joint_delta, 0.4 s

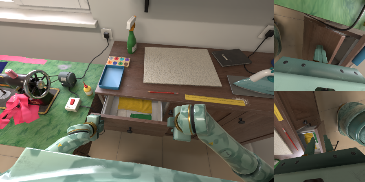R joints 20 27 -51 133 140 145 93, 314 -123 879, 24 0 -97, -97 0 -24, 29. L joints -16 32 -26 115 13 -61 -30, 332 232 737, 56 -6 -83, 83 2 56, 0. Torso joints 365. Base. Head 8 56. Camera 126 10 1390, 55 8 -83, 14 -99 0

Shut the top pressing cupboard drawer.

R500500501499501499500500 L543492495468506512489500 B500500500 E500500
